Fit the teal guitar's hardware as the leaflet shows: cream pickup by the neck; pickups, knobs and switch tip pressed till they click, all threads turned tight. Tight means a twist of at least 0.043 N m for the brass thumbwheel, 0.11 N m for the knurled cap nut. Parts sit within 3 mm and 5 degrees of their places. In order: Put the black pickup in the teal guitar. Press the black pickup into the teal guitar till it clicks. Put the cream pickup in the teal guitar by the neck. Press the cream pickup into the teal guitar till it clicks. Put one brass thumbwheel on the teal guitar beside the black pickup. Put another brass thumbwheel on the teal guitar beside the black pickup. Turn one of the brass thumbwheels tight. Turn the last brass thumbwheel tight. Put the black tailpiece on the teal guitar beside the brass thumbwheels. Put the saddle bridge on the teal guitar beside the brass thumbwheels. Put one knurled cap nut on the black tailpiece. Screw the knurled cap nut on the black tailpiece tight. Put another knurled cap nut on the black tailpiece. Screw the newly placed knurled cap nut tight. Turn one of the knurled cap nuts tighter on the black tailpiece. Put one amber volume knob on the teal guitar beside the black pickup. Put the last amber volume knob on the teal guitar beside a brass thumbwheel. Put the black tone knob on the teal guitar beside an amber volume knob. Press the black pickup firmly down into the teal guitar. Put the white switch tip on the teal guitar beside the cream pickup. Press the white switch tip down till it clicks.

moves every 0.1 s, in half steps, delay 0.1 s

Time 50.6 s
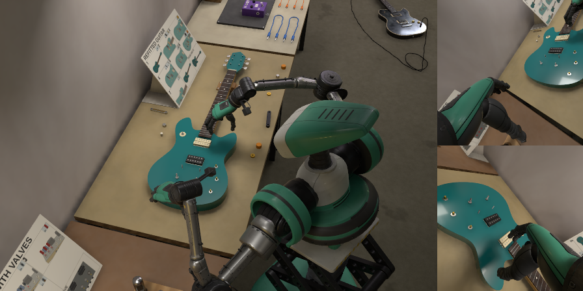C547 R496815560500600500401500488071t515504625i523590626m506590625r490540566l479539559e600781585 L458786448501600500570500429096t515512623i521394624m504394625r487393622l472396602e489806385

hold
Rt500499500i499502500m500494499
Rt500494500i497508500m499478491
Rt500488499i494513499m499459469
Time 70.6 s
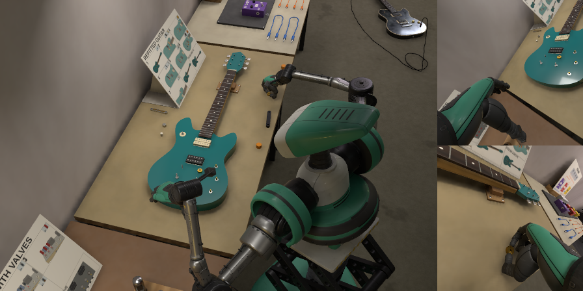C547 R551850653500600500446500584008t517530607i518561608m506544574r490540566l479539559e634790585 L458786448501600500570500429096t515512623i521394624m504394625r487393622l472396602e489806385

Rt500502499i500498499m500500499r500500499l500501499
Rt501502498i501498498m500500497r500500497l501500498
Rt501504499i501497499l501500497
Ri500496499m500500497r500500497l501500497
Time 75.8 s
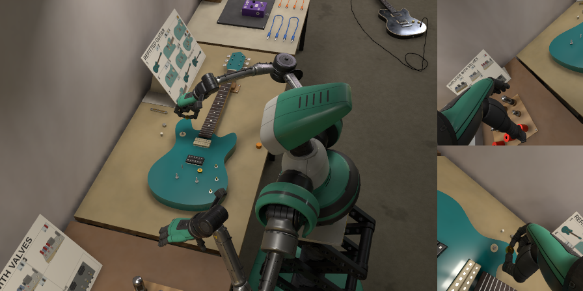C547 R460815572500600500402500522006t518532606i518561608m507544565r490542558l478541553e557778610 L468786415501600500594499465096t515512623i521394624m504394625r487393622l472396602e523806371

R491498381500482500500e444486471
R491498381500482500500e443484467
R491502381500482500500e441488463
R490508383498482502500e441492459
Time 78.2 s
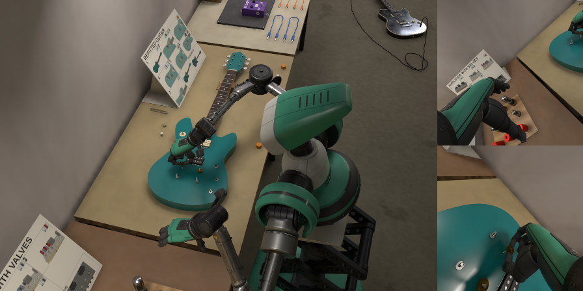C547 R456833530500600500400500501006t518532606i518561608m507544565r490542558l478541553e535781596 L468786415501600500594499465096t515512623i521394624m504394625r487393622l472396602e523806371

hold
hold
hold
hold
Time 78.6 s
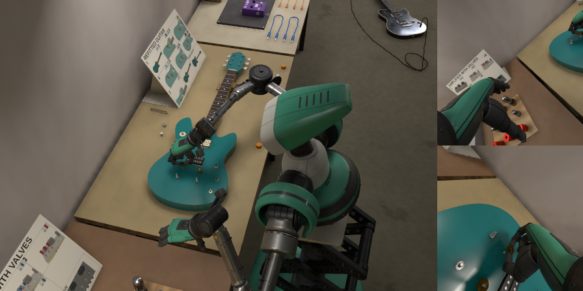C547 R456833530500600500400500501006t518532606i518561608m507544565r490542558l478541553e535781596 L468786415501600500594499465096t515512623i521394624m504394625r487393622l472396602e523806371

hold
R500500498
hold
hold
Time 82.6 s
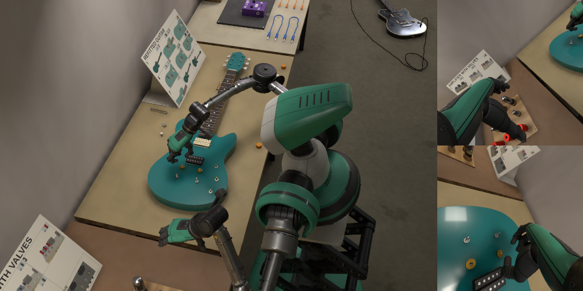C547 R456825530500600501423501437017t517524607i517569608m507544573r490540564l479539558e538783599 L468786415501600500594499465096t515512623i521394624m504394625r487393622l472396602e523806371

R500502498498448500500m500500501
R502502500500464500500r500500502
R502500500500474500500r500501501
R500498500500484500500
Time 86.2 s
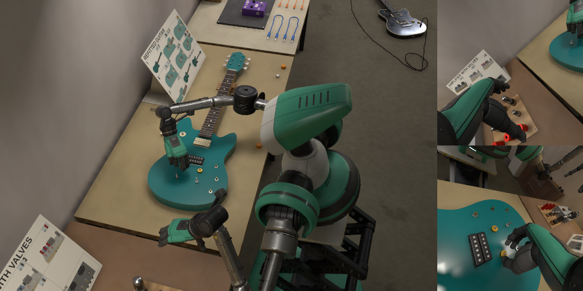C547 R456829529500600500543500410025t515527624i524567625m506567625r490540565l479539559e519790577 L468786415501600500594499465096t515512623i521394624m504394625r487393622l472396602e523806371

R500508500500502500500r500500501
R500516500
R500518502500504500500
R498518502
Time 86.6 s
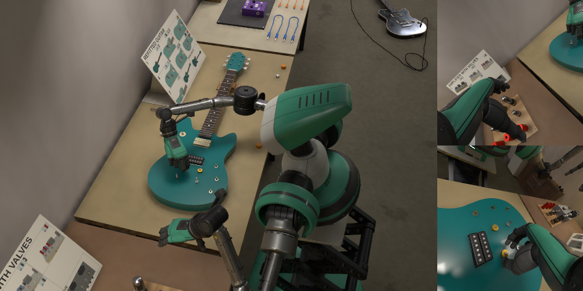C547 R456832529500600500542500409027t515526624i524568625m506567625r490540566l479539560e519791577 L468786415501600500594499465096t515512623i521394624m504394625r487393622l472396602e523806371

R498516502500504500500
R500512500t500505500i500494500m500495500
R500506502500498500500i500490500m500491500
Rt500505500i500495500m500495500
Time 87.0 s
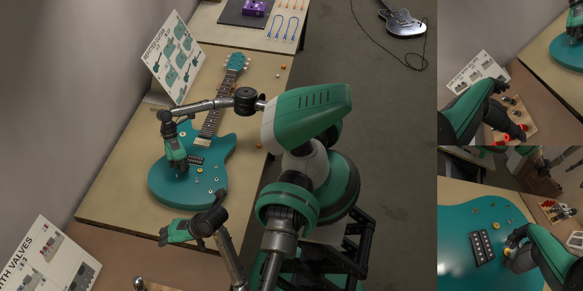C547 R456834529500600500540500408023t515528624i524566626m506565625r490540566l479539560e520793577 L468786415501600500594500465096t515512623i521394624m504394625r487393622l472396602e523806371

R500504504502494500500t500499500i500493499m500495500
Rt500504499i499496499m500500499r500500499l500500499
R500504502502500500500t500508498i499494498m500498499r500500497l500500498
R500504502500528500500t500511497i499494498m500498499l501500497
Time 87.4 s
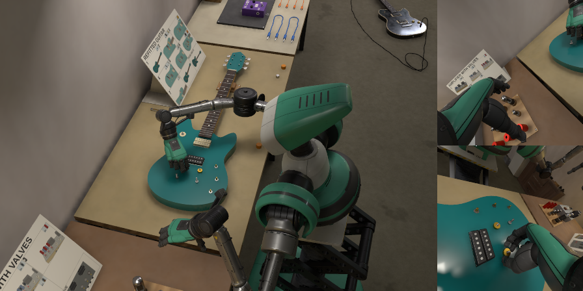C547 R456834529500600500542500409016t515530624i524562626m506559624r490540565l478539559e519793576 L468786415501600500594500465096t515512623i521394624m504394625r487393622l472396602e523806371

R498506502500568502500m500498499r500500497e542508568
R500504502500600502500m500497499r500500497l501501497
R500504502500614502500t502508498r500500497
R498504500500616502500r500500497l500500498e567484576
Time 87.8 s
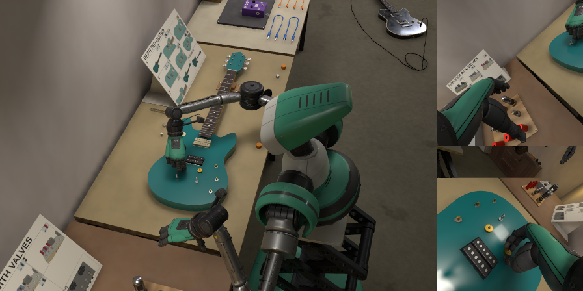C547 R456834530500600501485501401011t514533623i524558624m506559624r490540561l479540555e529794591 L469786415501600500594500465096t515512623i521394624m504394625r487393622l472396602e523806371

R498502500500612504500i499498500r500501497l500500498
R498502500500606504500
R498502500500602504500t503508498r500501498l500501498
R498502500500602502500
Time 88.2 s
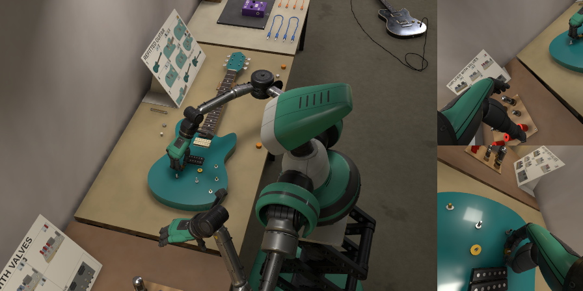C547 R456834530500600501428501430011t514532624i524558625m506558624r490541558l479540553e537789598 L469786415501600500594500465096t515512623i521394624m504394625r487393622l472396602e523806371

R498500500500606502500
R498500500500610504500r500501499l500501499
R498500500502614504500
R498498500502616504500
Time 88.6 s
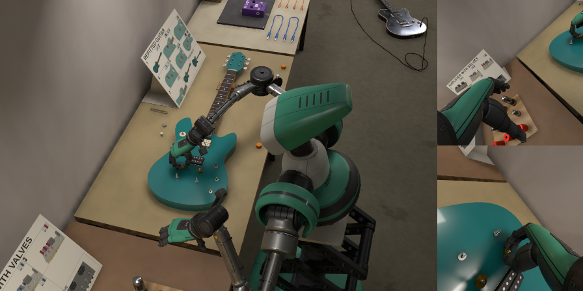C547 R456835530500600500400501505011t514532624i524558625m506558624r490542557l478541552e534784596 L469786415501600500594500465096t515512623i521394624m504394625r487393622l472396602e523806371

R498498498502616502500t503508498m500497498r499501499e436490426
R498498498502616502500
R498498498502616502500e438494408
R498498498502616502500e446474403
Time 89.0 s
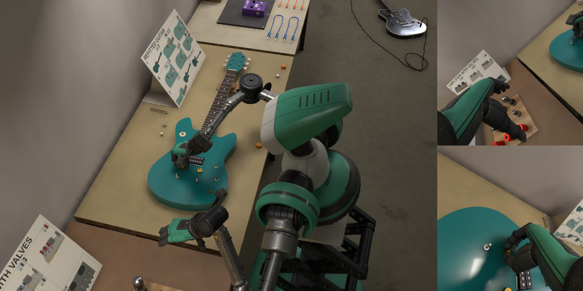C547 R456835530500600499434501575011t514532624i523559625m506558624r489543556l478542551e522783581 L468786415501600500594499465096t515512623i521394624m504394625r487393622l472396602e523806371

R498498498502616502500t504509498i500497499m500496499e457448398
R498496500502612502500e467442397
R498496500502578502500e482462428
Rt505508498m499495498
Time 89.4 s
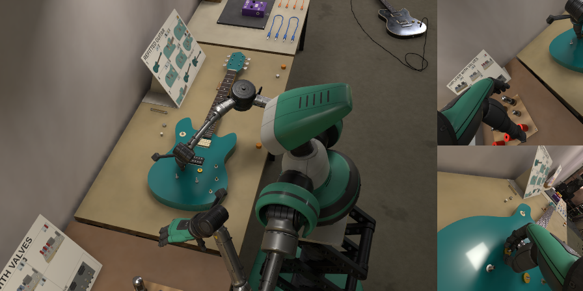C547 R456835529500600500495500600011t514533624i524559625m506559625r489543556l478542551e516776566 L469786415501600500594500465096t515512623i521394624m504394625r487393622l472396602e523806371

R498496502500508500500
hold
hold
Rt501505499i499498500m500498499
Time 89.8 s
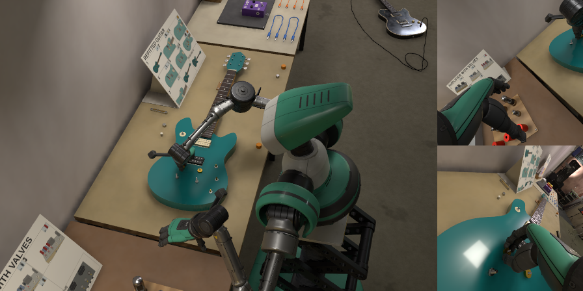C547 R456835529500600500502500600011t516533624i524559625m505558625r489543556l478542551e515774562 L468786415501600500594499465096t515512623i521394624m504394625r487393622l472396602e523806371

R498496502500496500500t500501500i500499500m500499500
R498496502500492500500t500499500i500501500m500501500
R498498500500484500500t500499500i500502500m500502500
R498500500500446500500t500498500i500503500m500503500
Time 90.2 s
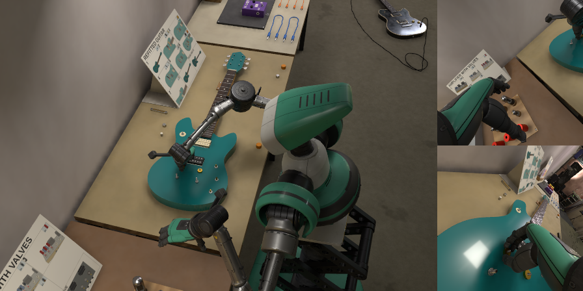C547 R456835530500600500497500600014t515531624i524560625m505560625r489543556l478542551e515773563 L468786415501600500594500465096t515512623i521394624m504394625r487393622l472396602e523806371

R498502500500404500500t500498500i500503500m500503500e530474567
R500500502500378500500t500495500i500506500m500506500r500498502l500499501
R504502502500372498500t499494500m501506500r500499504l501498505e556478595
R504502502502372498500t498494500i500504500m501504500l500499504
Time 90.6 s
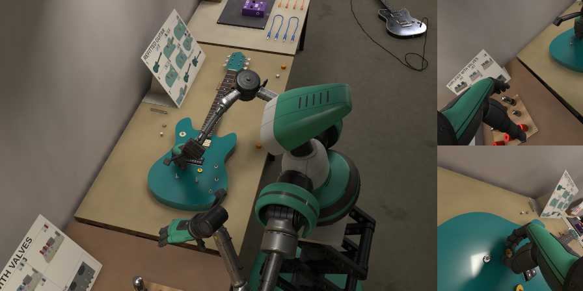C547 R455835530500600500438500578022t516529624i524565625m505565625r490541557l478541552e520770574 L468786415501600500594499465096t515512623i521394624m504394625r487393622l472396602e523806371

R504502500502374498500t498495500r500499506
R502504500500376498500l500500502e563518582
R502504502498378498500r500499505e558512565
R502504502498388498500t499499500l501499504
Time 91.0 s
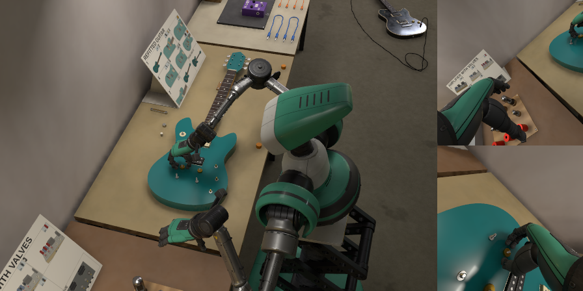C547 R456835530500600501400500493030t515523624i524568625m506567625r490540564l478540557e535770594 L468786415501600500594500465096t515512623i521394624m504394625r487393622l472396602e523806371

R502506500498402498500t500503500i500498500m500499500l501499502
R500506498498410498500t501508499i500496499m500497499r500501498l501500500
R502506498498410498500t501510498i499495499m500496499r500500497l501500497
R502506498498408496500t500500501i500501500m500501500r500500501l500500501e484580499
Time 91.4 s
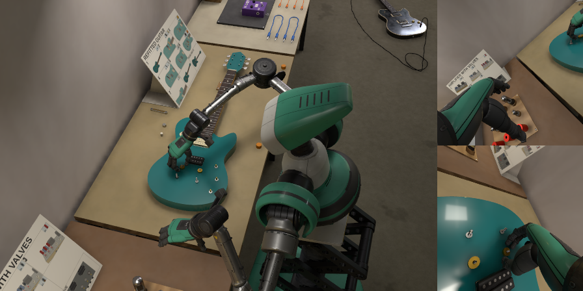C547 R456834530499600501425500434021t516530623i523566625m506565624r490540564l479539558e538777598 L468786415501600500594499465096t515512623i521394624m504394625r487393622l472396602e523806371

R502506498500406496500t499496501m500503501r500500502e468594481
R502508498500394496500t499495501l500500502
R504508498500384496500t500502501i501499501m500497501
R506508499501376494500t500505500i501492501m500495500
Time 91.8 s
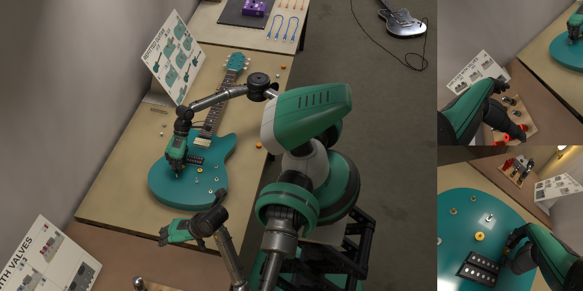C547 R455834530498600501476500403027t515526624i523568625m506567625r490540566l478539559e533789595 L468786415501600500594500465096t515512623i521394624m504394625r487393622l472396602e523806371

R506508499501382494500t500506500i501490500m500495500
R506508499501422494500t500506500i501494500m500494500e451496423
R504508502500464496500t500502499i500498499m500499499
R502508502502488498500t500506498i499498499m500499499r500500499l501500499
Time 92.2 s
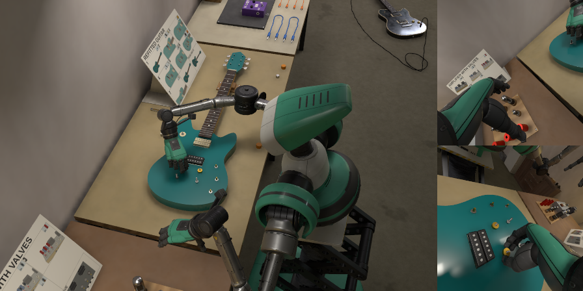C547 R456834529499600500539500408015t515531625i524560626m506560626r490540566l478539559e520792578 L468786415501600500594500465096t515512623i521394624m504394625r487393622l472396602e523806371

R502506500502504498500t501509497i499496498m500498498r500500497l501500497
R500506500502546500500
R500508502500590500500t501510497i500495499r500500497l501500497e555506583
R502506502498612502500r500500497e568498594
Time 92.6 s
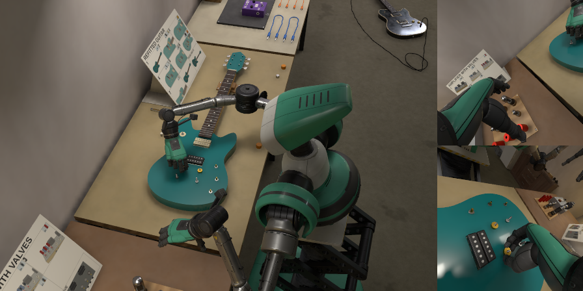C547 R456834530499600501514501401012t513533624i524559624m506559624r490540563l479539556e524792585 L468786415501600500594499465096t515512623i521394624m504394625r487393622l472396602e523806371

R500506502498616502500t503509498i499497500m500498500l500500498
R498506500498612502500m500497499r500500497l500500498
R498506500498606502500e546462544
R498506500500602502500t504509498r500501497l500501498
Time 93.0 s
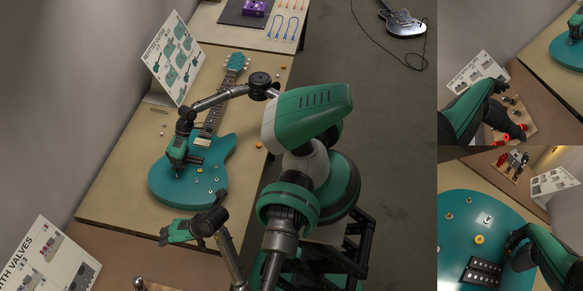C547 R456834530500600501443500418012t513532624i524558625m506559624r490540560l479539554e536787598 L469786415501600500594500465096t515512623i521394624m504394625r487393622l472396602e523806371

R498506500500600502500
R498504500498600502500
R498504500498604502500i499498499r500501498l500501499
R498504500500608502500
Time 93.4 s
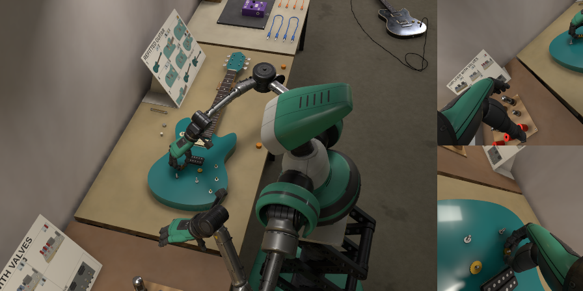C547 R456834530500600500407500464012t513533624i524559625m506559624r490541558l478540552e538781599 L469786415501600500594500465096t515512623i521394624m504394625r487393622l472396602e523806371

R498502498500614502500
R498502498500616502500t506509498i499496499r500501499l500501499
R496502498500618502500e435494422
R496502498502618502500
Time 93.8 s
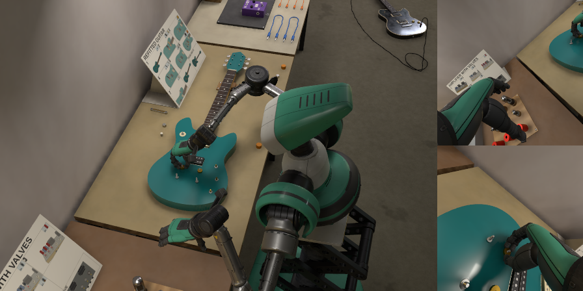C547 R456835530500600499412501548012t513533624i523559625m506559624r490542556l478542551e527778588 L469786415501600500594500465096t515512623i521394624m504394625r487393622l472396602e523806371

R498500498502620502500e438506406
R498502498502618502500e448492403
R498502500502618500500e459466396
R498500500502606502500e471456401
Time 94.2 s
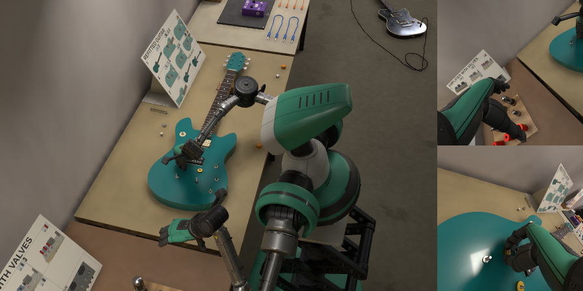C547 R456835530500600499464501593012t513533624i523559625m506559624r490542556l478542551e519778575 L469786415501600500594500465096t515512623i521394624m504394625r487393622l472396602e523806371

R498500500502566502500
hold
R498500502500506500500
hold
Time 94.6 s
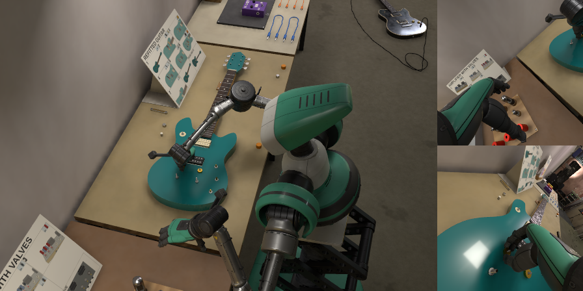C547 R456835529500600500501500600012t514533624i523560625m506560624r490542556l478542551e515773562 L469786415501600500594500465096t515512623i521394624m504394625r487393622l472396602e523806371

Rt504508498r500501500
R498500500500500500500t502503499i500498499m500499499
R498500502500498500500t500499500i500501500m500501500r500499500
R498500502500496500500i500501500r500499500
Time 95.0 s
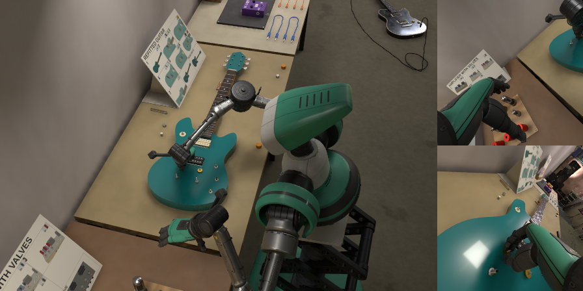C547 R456835530500600500501500600013t514532624i524561625m506560624r490543556l478542551e515773562 L468786415501600500594500465096t515512623i521394624m504394625r487393622l472396602e523806371

R498500500500492500500t500498500i500502500m500502500
R498500500500458500500t501498500i500503500m500503500e512482525
R500500500500414500500t501496500i500504500m500504500
R500500502500384498500t501494500i500505500m500506501r500500503l501498503e541470582
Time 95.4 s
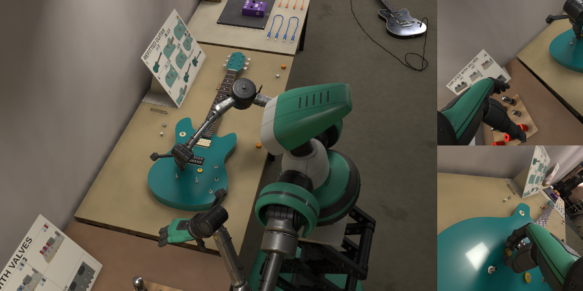C547 R455835530500600500472500596019t514530624i523564625m506563624r490542556l478542551e518770568 L468786415501600500594499465096t515512623i521394624m504394625r487393622l472396602e523806371

R502502502500376498500t501494500m500504501r500499503l500499503
R502502502502374498500t500495500r500499507l501498506e560488596
R502502500500372498500l500499504
R504502500500374498500t498497501e565514586
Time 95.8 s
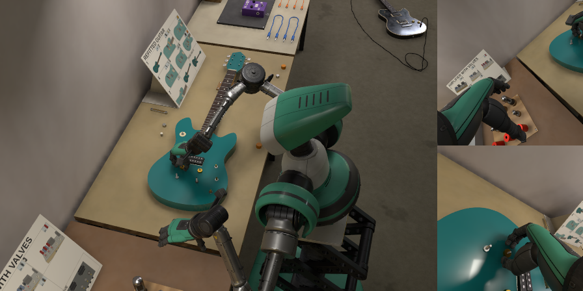C547 R456835530500600501414500551027t517525624i523567625m506567625r490541562l478540556e525767581 L468786415501600500594500465096t515512623i521394624m504394625r487393622l472396602e523806371

R504504502500376498500r500500502l500500502e558520571
R502504502500386498500t499500500i500499500r500500503l501499503e546514550
R500506502498400498500t499506499i500497500m500498500r500500501l501500501
R500506500498408498500t499502500i501500500m500501500
